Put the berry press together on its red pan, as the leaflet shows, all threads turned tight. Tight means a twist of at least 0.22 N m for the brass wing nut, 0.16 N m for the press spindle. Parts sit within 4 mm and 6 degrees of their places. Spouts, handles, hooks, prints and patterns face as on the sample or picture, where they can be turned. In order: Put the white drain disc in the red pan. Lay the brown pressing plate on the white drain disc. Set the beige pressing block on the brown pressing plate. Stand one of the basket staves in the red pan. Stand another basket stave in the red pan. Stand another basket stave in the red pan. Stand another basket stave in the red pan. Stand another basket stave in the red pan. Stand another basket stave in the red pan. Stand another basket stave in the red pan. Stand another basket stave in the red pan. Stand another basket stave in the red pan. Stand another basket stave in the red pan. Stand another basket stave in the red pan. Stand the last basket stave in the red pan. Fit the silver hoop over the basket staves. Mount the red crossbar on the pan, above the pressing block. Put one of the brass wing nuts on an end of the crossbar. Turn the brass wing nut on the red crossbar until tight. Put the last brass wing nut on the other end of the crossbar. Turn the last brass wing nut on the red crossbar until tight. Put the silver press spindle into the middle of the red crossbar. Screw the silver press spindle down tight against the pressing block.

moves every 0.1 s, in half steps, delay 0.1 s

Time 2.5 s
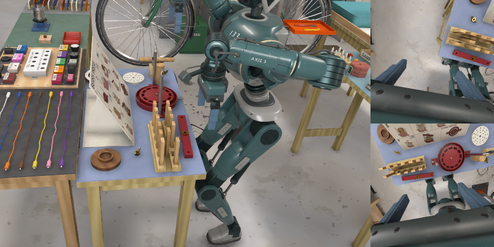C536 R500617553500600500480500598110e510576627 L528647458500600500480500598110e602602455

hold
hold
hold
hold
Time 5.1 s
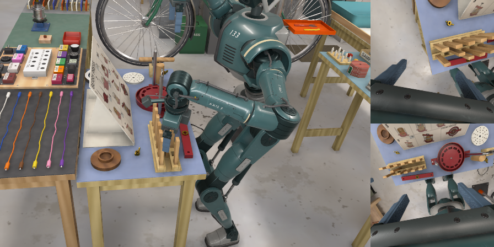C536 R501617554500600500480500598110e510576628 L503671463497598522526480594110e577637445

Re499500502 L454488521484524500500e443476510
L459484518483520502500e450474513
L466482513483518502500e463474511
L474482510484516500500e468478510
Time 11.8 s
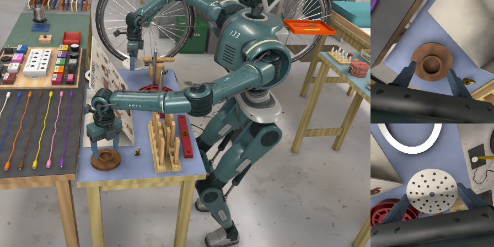C536 R455697632499600500500500600104e504621686 L449710481500600500575500566070e522645476

R492446418500516500500
R492480397503520500500
R496506392500522500500
R510522394500524500500
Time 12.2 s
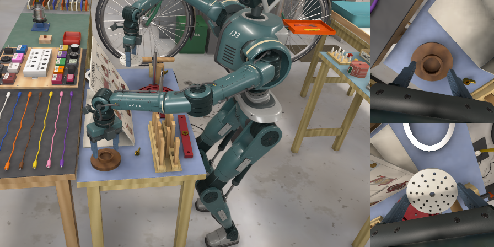C536 R454688614500600501512499599104e498615676 L449710481500600500575500566070e522644476

R530524401499526502500e468494429 L500500500
R559522419499526502500
R584522440499526502500
R599524455498524499500
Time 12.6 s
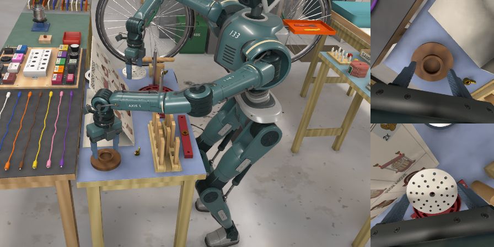C536 R463693595499600501530500595104e491614662 L448710481500600500575500566070e522645476

R601526466498522499500
R590540473500520500500e492498475
R572552479500516500500
R544550487501510498500
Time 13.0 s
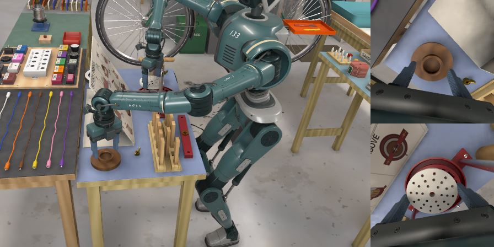C536 R483700588499600500544500590104e490613658 L449710481500600500575500566070e522644476

R519540495
R506526499498502499500
R500514500
R500506500
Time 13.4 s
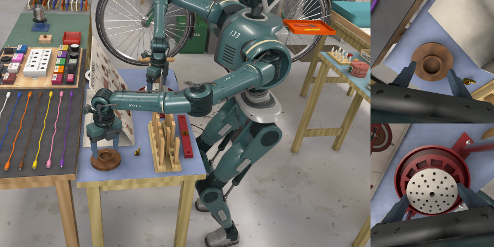C536 R487707587500600500547500588104e488617654 L448710481500600500575500566070e522644476

hold
hold
hold
R501504498
R503508500500498500500
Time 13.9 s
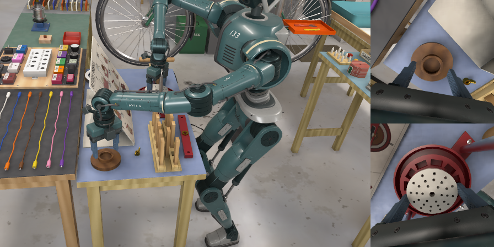C536 R487708587500600500547500588104e488617654 L448710481500600500575500566070e522644476

R503510500
R500510500
R500510500
R500510500
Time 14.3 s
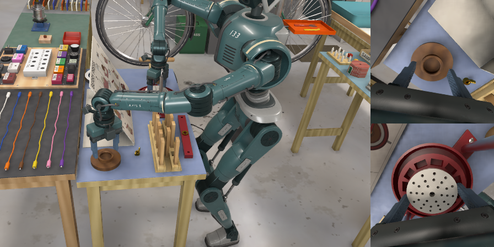C536 R487710587500600500547500588104e487618653 L448710481500600500575500566070e522644476

R500510500
R500508500
R500504500
hold
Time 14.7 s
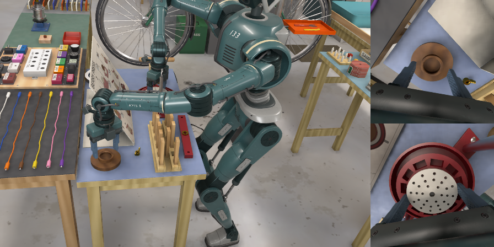C536 R487712587500600500547500588104e487620653 L449710481500600500575500566070e522644476

hold
R500502500500500500510
hold
hold
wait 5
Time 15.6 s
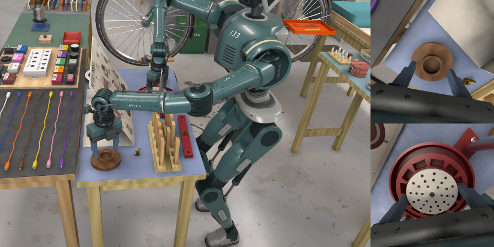C536 R487712587500600500547500588110e487620653 L448710481500600500575500566070e522645476

R500486500 L500506500500500500492
R497464500 L498520499
R490440502500502500460 L498528499501500498500
R479420506500504500460e518456522 L500526500
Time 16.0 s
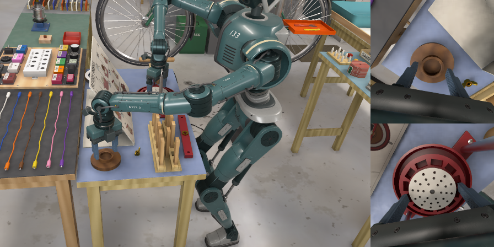C536 R487707587500600500547500588110e487618654 L448713480500600500575500566062e522645476

R457416511500508500460e520458527 L500518500502500501460
R431426518500512500460e517474527 L500508500500500500460
R410450527500514500500e511490522 L500502500500500500460
R398472532500516500500e504502514 L500502500500500500490
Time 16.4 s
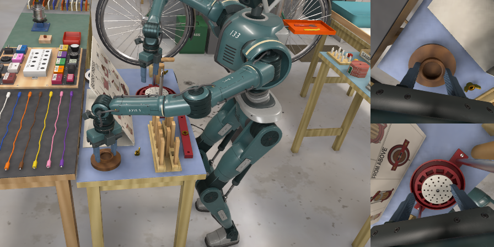C536 R476691590500600500553500585076e491611659 L448716480500600500575500566053e522647477

R402488546500522500500e503508515 L500502500500500500490
R420494566500528500500 L500502500500500500490
R447494589502532501500
R480496603502532501500
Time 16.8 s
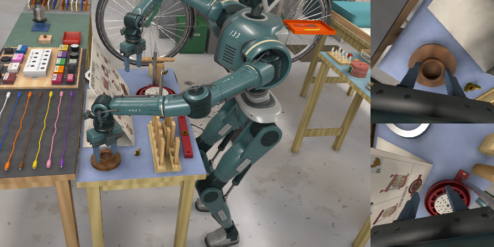C536 R457688601500600500566500575059e492612663 L448716480500600500575500566053e522647477

R507494607500532500500
R526494610500530500500
R538496604500528500500
R544496604502528501500e572528588
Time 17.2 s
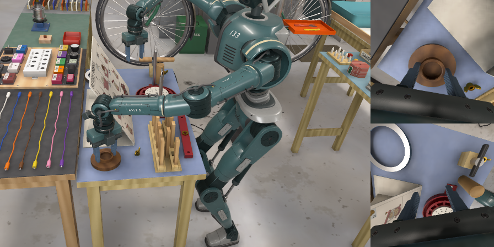C536 R459687624500600500581501558059e501613680 L448716481500600500575500566053e522647477

R541498601502528501500
R539498594501526498500
R533502579501522498500
R526508560501516498500
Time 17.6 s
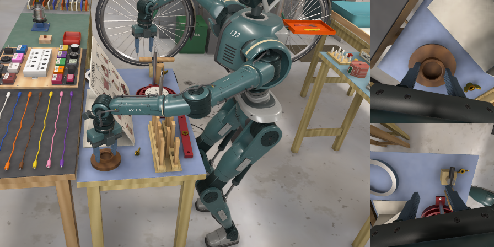C536 R467686645499600500591501541059e517620698 L448716481500600500575500566053e522647477

R515508536500510500500e531530523
R506504515e514516509
Re502506501
hold
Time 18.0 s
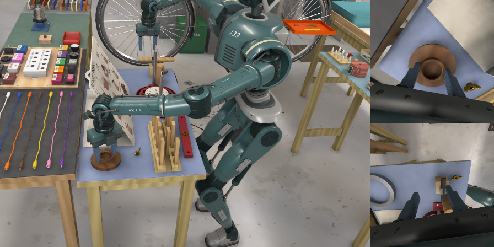C536 R470688652499600500594501535059e525625703 L448716481500600500575500566053e522647477

R500500500
hold
L500490500
L500466500
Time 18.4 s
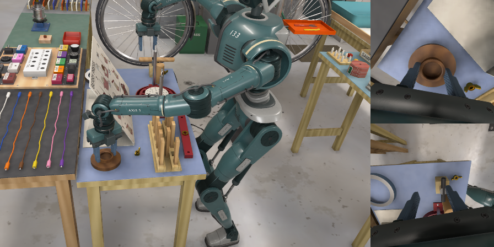C536 R470688651499600500594501535059e525625703 L448716480500600500575500566053e522647477

L498434499
L500410500e500454487
L500396500e502446488
L500388500e501446493
